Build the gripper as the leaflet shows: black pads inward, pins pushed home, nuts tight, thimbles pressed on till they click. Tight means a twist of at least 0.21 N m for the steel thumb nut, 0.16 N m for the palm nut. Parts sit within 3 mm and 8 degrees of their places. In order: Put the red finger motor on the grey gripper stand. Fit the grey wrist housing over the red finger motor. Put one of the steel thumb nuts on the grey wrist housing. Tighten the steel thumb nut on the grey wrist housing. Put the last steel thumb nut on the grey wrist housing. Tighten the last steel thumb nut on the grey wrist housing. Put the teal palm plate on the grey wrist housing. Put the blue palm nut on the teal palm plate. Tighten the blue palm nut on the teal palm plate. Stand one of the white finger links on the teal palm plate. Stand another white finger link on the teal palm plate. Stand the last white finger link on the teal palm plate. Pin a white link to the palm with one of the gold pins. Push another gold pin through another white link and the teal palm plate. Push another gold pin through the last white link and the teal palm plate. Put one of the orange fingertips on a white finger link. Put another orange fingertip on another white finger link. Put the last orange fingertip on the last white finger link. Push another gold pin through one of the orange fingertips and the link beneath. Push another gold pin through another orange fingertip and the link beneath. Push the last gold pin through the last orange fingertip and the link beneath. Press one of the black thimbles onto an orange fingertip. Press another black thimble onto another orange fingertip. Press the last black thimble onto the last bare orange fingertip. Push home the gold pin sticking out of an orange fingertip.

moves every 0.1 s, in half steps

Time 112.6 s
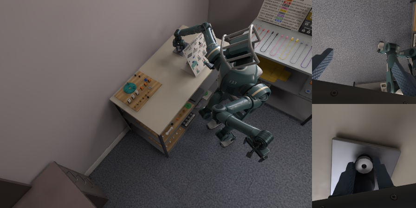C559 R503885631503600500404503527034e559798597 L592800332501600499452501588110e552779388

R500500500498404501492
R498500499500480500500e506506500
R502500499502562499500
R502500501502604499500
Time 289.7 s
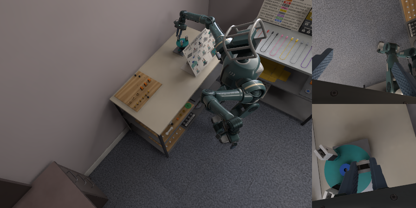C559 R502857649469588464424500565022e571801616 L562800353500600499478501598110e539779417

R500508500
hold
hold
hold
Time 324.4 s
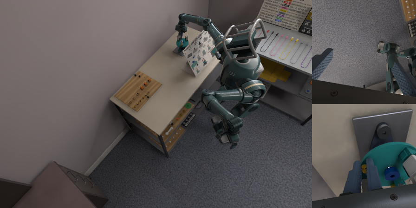C559 R507869656485596476583499444011e565803614 L562800353500600499478501598110e539779417

R494498490500506500500
R494498490500506500500
R495500492500506500500
hold
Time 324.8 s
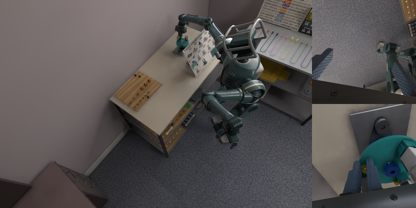C559 R506869653483596476580499440011e568802615 L562800353500600499478501598110e539779417

hold
hold
R499498498
R497498499500496500500
R496500498500492500500
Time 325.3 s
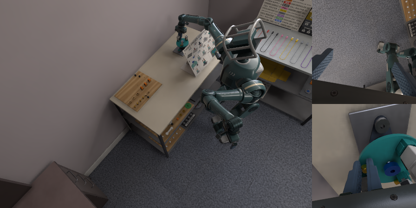C559 R506869653484596476581499441011e567802615 L562800353500600499478501598110e539779417

R495500496500490500500
R495500496500492500500
hold
hold
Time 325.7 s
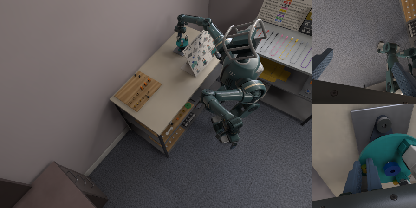C559 R505869653485596475584499445011e565802614 L562800353500600499478501598110e539779417

R500500500500500500515
R500500500500500500509
hold
R500500500
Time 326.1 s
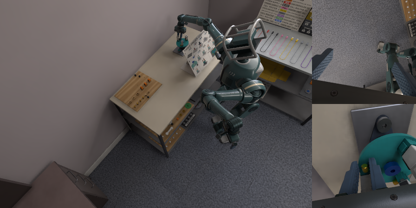C559 R505869653485596475584499445020e565802614 L562800353500600499478501598110e539779417

hold
hold
R503482505
R505462508
R506438510
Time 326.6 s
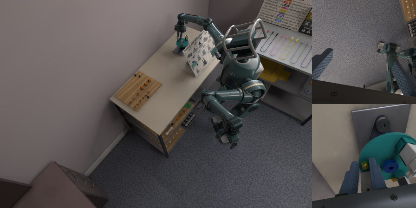C559 R505865654485596475584499445020e566802615 L562800353500600499478501598110e539779417

R504420507
R496404490
R484396467500498500503
R466408439499496503500
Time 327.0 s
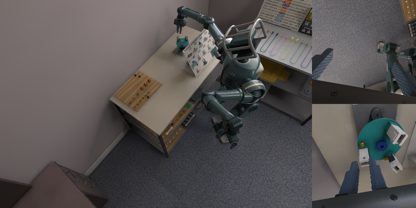C559 R504846651485596475584499445023e568800615 L562800353500600499478501598110e539779417

R452428417502492506500
R441450400506482513500
R437468391507472519500
R433484388510464527500
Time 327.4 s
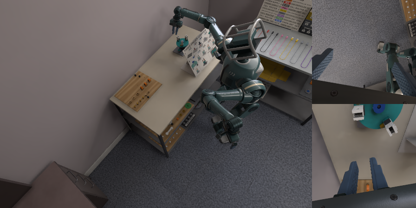C559 R492834632480595477590509456023e570800616 L562800353500600499478501598110e539779417

R432494389512458530500
R431500388516456533500
R430506386519456533500
R432512387519458533500
